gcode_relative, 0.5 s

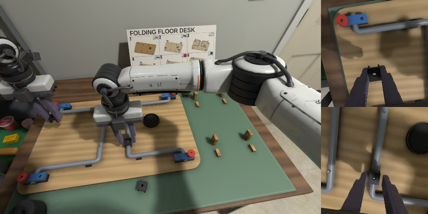R 440 65 62, -1 0 -100, 0 -100 0, 33. L 540 321 107, 0 0 -100, 0 -100 0, 24. Base. Camera 148 -11 540, 66 -10 -74, -14 -99 0

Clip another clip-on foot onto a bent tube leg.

T1 G91 G1 X24.2 Y-61.8 Z52.8 A-0.2 B-0.3 C-14.0 S38.0
T2 G91 G1 X15.9 Y-44.0 Z-7.9 A0.0 B0.0 C0.0 S12.8
